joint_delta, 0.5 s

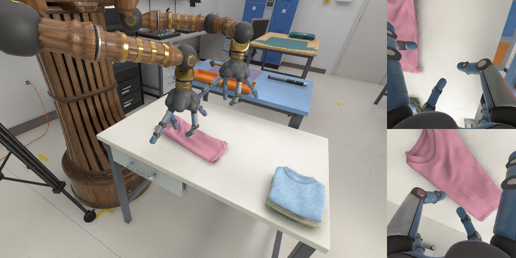R joints 26 98 -102 100 -85 77 -101, 663 -30 771, 0 -2 -100, 99 -11 0, 46, tips 0 -33 179, 146 0 158, 0 32 179, -146 0 158. L joints 47 90 -87 96 93 -88 10, 729 238 831, 1 -10 -100, -79 61 -7, 46, tips 0 33 179, 146 0 158, 0 -33 179, -146 0 158. Torso joints 118. Base. Camera 1063 -553 1231, -45 69 -57, 81 58 6

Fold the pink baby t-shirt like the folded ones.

R505490496498493490467500t500501500i500500500m500500500r501500500 L504498497516496499542501t500500500m500500500r500500500 B500500500
